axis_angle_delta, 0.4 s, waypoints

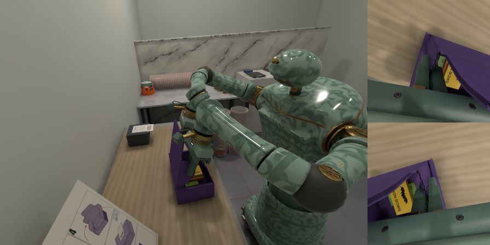R 613 -87 143, 41 -2 -91, -12 -99 -3, 2. L 621 101 145, 33 0 -94, 5 -100 1, 3. Base. Camera 723 533 567, -19 -86 -47, -97 24 -6

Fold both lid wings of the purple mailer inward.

right position: -2.1 -0.3 -2.3; rotation: -0.06 -0.99 0.09 19.0; gripper: 0.0
left position: -1.9 0.0 -1.7; rotation: -0.04 -0.98 0.18 15.2; gripper: 0.0
base: 0.0 0.0 0.0
